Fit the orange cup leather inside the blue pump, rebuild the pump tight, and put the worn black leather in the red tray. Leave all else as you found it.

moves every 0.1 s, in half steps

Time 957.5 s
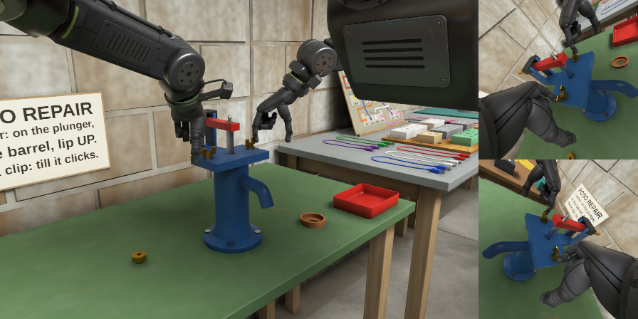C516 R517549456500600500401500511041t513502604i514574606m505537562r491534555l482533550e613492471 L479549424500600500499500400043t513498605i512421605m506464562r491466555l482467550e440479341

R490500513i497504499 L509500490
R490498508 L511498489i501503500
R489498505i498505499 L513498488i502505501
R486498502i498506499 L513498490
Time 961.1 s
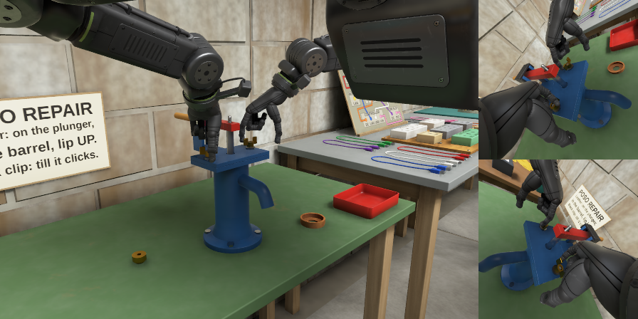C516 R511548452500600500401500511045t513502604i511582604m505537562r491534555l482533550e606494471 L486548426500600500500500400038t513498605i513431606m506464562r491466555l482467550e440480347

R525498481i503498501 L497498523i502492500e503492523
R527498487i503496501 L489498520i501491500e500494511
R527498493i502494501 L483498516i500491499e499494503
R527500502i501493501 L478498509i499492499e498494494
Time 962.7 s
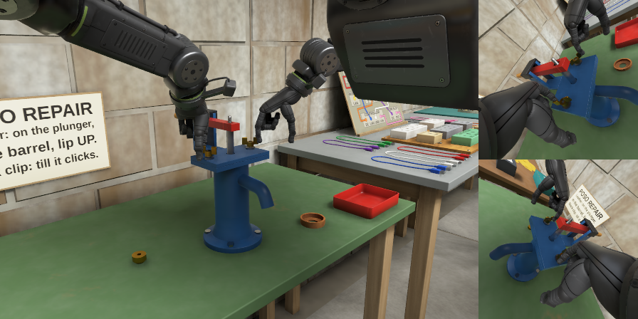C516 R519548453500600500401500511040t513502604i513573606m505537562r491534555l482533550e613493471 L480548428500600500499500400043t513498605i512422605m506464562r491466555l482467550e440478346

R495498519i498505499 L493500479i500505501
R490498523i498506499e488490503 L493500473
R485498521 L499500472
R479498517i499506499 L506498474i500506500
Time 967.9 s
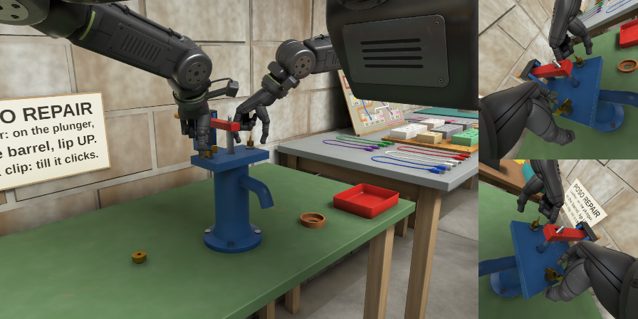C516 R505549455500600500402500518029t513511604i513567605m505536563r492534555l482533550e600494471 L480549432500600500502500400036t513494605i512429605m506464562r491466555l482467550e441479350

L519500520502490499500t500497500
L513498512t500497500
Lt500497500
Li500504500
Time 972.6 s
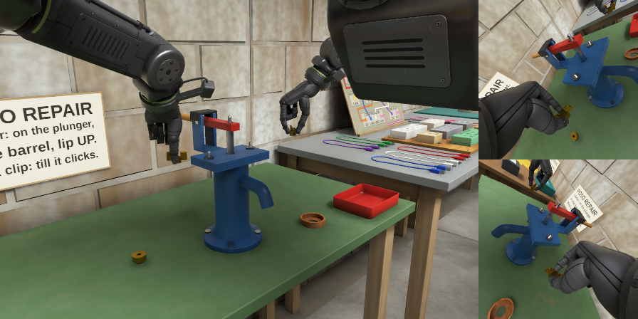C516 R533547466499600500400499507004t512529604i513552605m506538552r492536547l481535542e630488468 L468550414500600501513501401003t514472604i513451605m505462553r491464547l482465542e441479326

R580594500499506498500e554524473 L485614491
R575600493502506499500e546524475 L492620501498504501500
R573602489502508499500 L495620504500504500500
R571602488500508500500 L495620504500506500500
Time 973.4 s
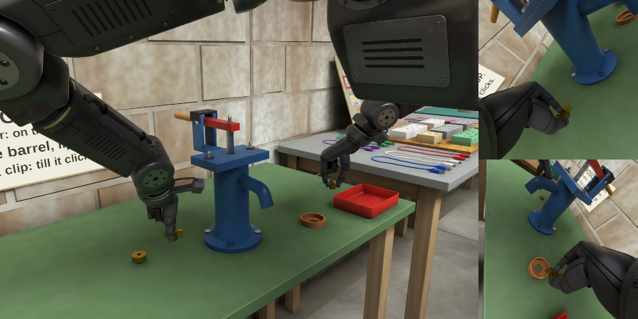C516 R558582464500600500401500515004t512529604i513552605m506538552r492536547l481535542e644498459 L464590414501600500507500400003t514472604i513451605m505462553r491464547l482465542e443498338

R563590489499506498500 L499558503501502502500
R552574489 L500530500
R537552491502504499500 L499512498500500500500
R521528493
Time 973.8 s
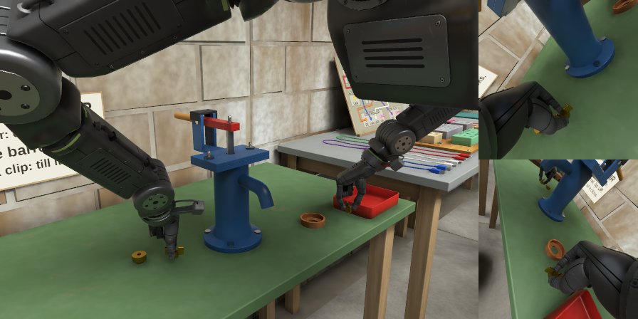C516 R567596462501600500402501517004t513529604i513551605m506538552r492536547l481535542e647503455 L464597415500600500506500400003t514472604i513451605m505462553r491464547l482465542e444503340

Lt500487496
R502502499
hold
hold
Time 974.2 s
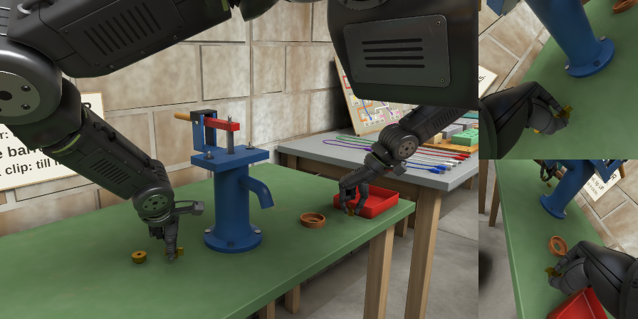C516 R568597462501600500402501518004t513529604i513551605m506538552r492536547l481535542e647504454 L464597415500600500506500400003t513472604i513451605m505462553r491464547l482465542e445503340

hold
hold
R499498498
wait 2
R499514498 L502514499
R499528498 L502528499
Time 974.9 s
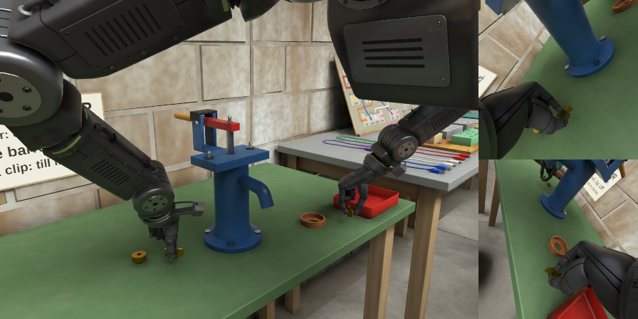C516 R568598462501600500402501518004t513529604i513551605m506538552r492536547l481535542e647505454 L464599415500600500506500400003t513472604i513451605m505462553r491464547l482465542e445503340

R501536497 L502534499
R502530499501500502500 L499530498
R501520497 L499518498
Rt502510497i502490497 L501508497t502490497i502510497
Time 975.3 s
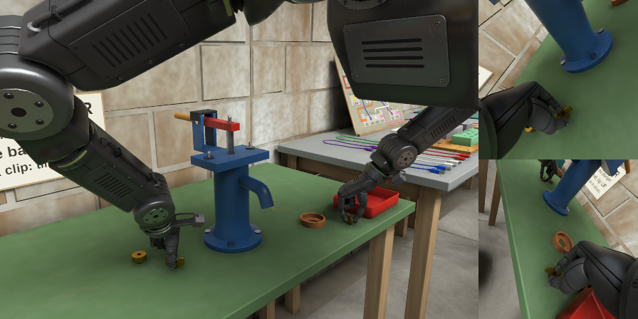C516 R568603462500600500402500518004t513529604i513551605m506538552r492536547l481535542e645508453 L464603415500600500506500400003t513472604i513451605m505462553r491464547l482465542e446507341

R501502497500500500500t501503499i501497499 Lt500497499i500503499
Rt500499500i500501500 Lt500501500i500499500
Rt500499500i499501500 Lt500501500i500499500
Rt500498500i499502500 Lt500501500i500498500
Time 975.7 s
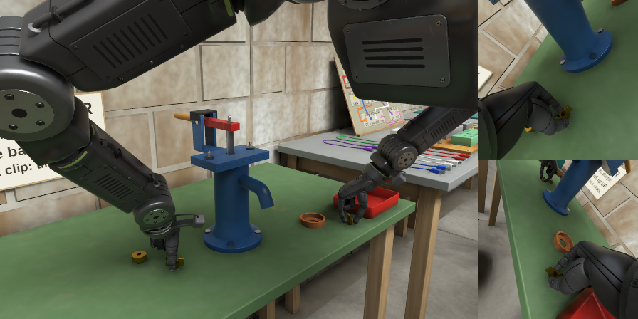C516 R568604462500600500402500518006t513527604i513553605m506538552r492536547l481535542e645509453 L464603415500600500506500400006t513474604i513449605m505462553r491464547l482465542e446508341

Rt500498500i500502500 Lt500502500i500498500
Rt500494500i500505500m500500501r500499501l500500501 Lt500506500i499493500m500500501r500501501l500500501
Rt500490500i500509500m500499505r500498503l501498502 Lt500511500i499486500m500499503r500502503l501502502
Rt500491500m500498506r500499505l500499503 Lt500509500i499485499m500500504r500501505l500501503
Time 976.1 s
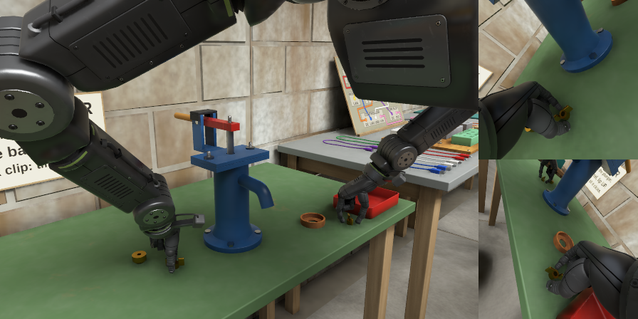C516 R568604462500600500402500518015t513521604i513559605m506538554r492535548l482535543e645509453 L464604415500600500506500400015t513480604i513443605m505462554r491465548l482466543e446508341

Rm500499506r500499504l501498505 Li500488499m500501506l501502504
Rm500500505 Li500497500m500502506r500500502l500501505
Rr500500502l500500503 Li500502501m500501504r500500502
Rm500500502r500500502l500500501 Li500504501m500500502
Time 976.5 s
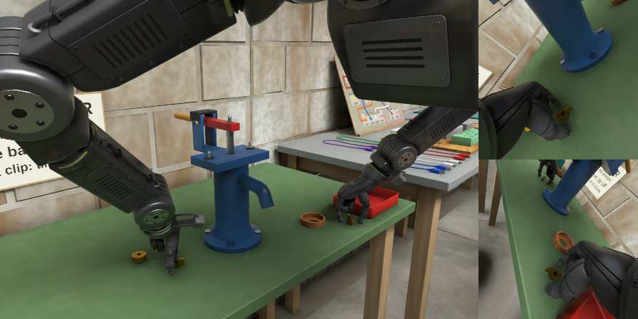C516 R568604462500600500402500518022t513516604i513563605m506537561r492534553l482533548e645509453 L464604415500600500506500400024t513485604i512434605m505463561r491466553l482468549e446508341

Rl500500502 Lm500500501r500500502
Rm500500501r500500502 Li500502500r500500502l501500501
Li500502500
hold
Lr500500501
hold
R499484498t500497500i500502500 L501486497t500505500i500495500
R499460498 L499462498t500511500i501487499
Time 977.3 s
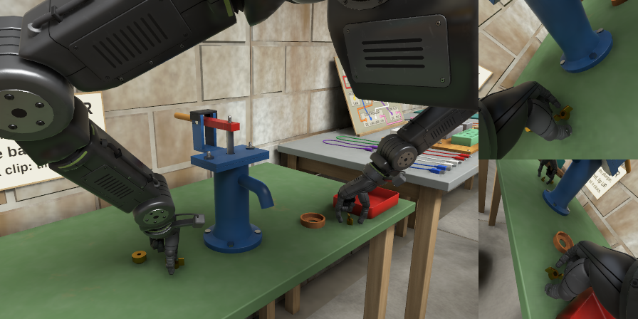C516 R568604462500600500402500518022t513516604i513563605m506537562r492534555l482533550e645508454 L464603415500600500506500400023t513485604i512436605m505464562r492466555l482468550e446507341

R500426500 L497430499t500516500i500483500
R502398499 L494400496t500518500i500483500e474426485
R501380497 L488380492t500516499i500486499
R501370497 L483370490
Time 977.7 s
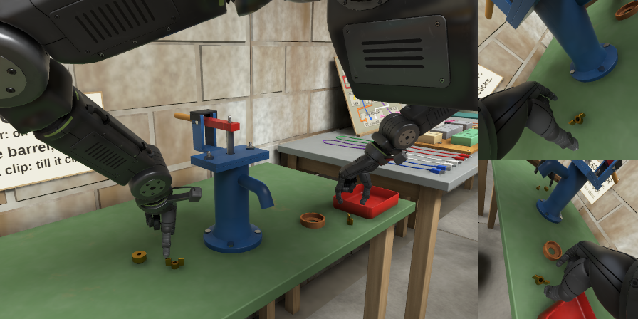C516 R568588462500600501402500518026t513513604i513565605m506537562r492534555l482533550e650499454 L463588415500600500506500400056t512507604i513414605m505464562r492466555l482468550e442497337

R501368497 L480368489
R500366496 L478368489
R500366496 L480372498
R498366496 L481378512498498496500
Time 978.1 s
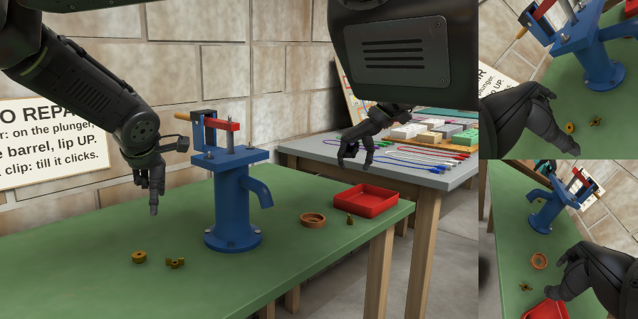C516 R568565462500600501402500518026t513513604i513565605m506537562r492534555l482533550e657488452 L459566413500600500507500400060t513511603i513412604m505464562r492466555l482468550e440482329

R491368495 L485402521494492492500
R480368493 L489436522491482482500
R463376489500496500500 L494466518486474476500
R446388483503492501500 L495482515484470472500
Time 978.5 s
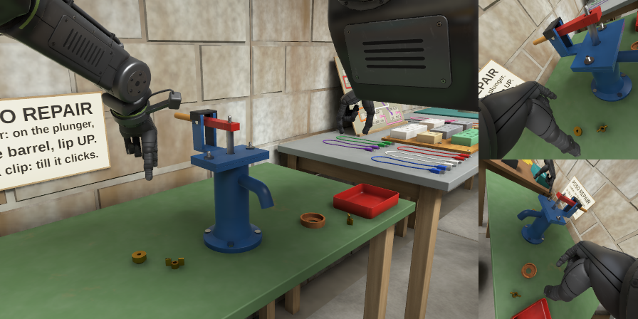C516 R565543461500600501402500518026t513513604i513565605m506537562r492534555l482533550e660482449 L457553417509600496515495401060t512511603i513412604m505464562r492466555l482468550e440476329

R431406479505482502500e452492546 L495488513483468470500
R420424474508472503500e437490556 L495490513483466470500
R411444472510462504500 L495490515483466470500
R398460468513456505500 L495490515483466470500
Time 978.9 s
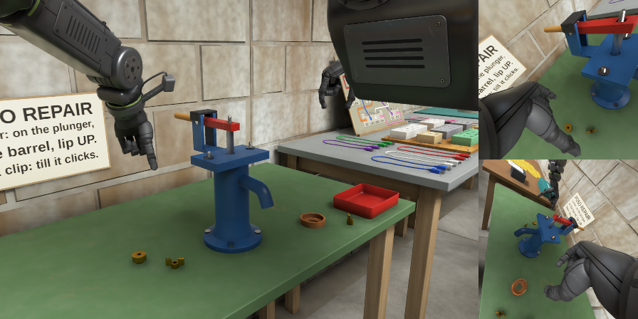C516 R552529458499600505400498504026t513513604i513565605m506537562r492534555l482533550e650481458 L456551419527596489532481407060t512511603i513412604m505464562r492466555l482468550e440474334

R389474466513456505500 L495492515483466470500
R381484463513456505500 L497492514483466470500
R376490460513458505500 L497494514483468470500
R374494461514458507500e363508541 L498494516483468470500
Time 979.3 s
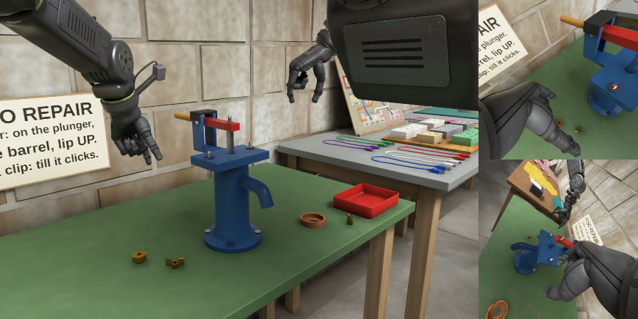C516 R532526453494599511403497477026t513513604i513565605m506537562r492534555l482533550e630482469 L456550422546588487544465418060t512511603i513412604m505464562r492466555l482468550e440474338

R374496461514458507500e361504529 L496494517483468470500
R376498460514458507500e358500517 L498494516483466470500
R376498462513458505500 L499496518483466470500
R382502464513460505500 L499496518483468470500
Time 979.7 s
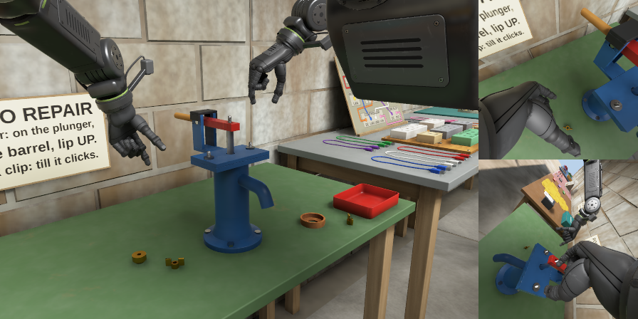C516 R510525446488598517411497454026t513513604i513565605m506537562r492534555l482533550e606482473 L456549425564576490551448431060t512511603i513412604m505464562r492466555l482468550e440475343

R402512471511466506500 L499496518483468470500
R436528481 L499496520483468470500
R469532489504490505500 L501496519482466471500
L503498518482466471500
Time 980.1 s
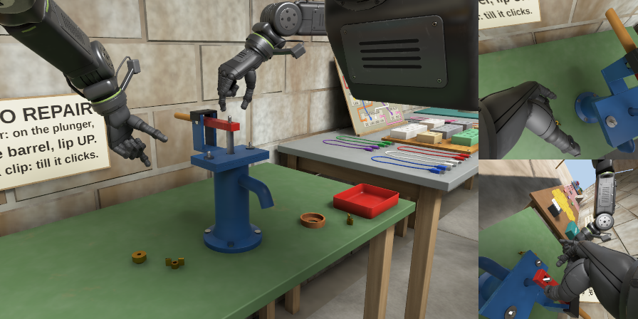C516 R496529443483597519420498441026t513513604i513565605m506537562r492534555l482533550e592484472 L456548428578563496552432448060t512511603i513412604m505464562r492466555l482468550e440477347

R502510499 L503498518483466470500
L501498519483468470500
R502500499500500500500 L501498517483468470500
L501496517483468470500
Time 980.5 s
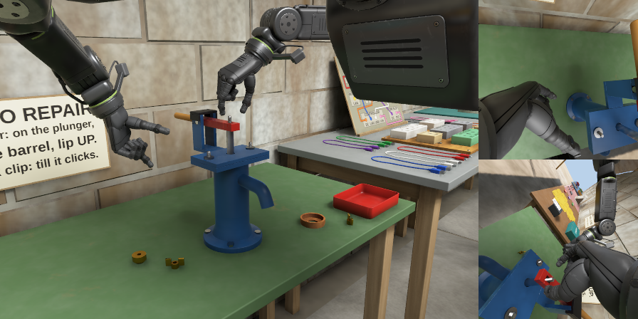C516 R496530443483596520420498440026t513513604i513565605m506537562r492534555l482533550e592485472 L456548432587548507547419466060t512511603i513412604m505464562r492466555l482468550e441479351

L503498518483466470500
L503498518483466470500
L503498518483466470500
L502498516483468470500
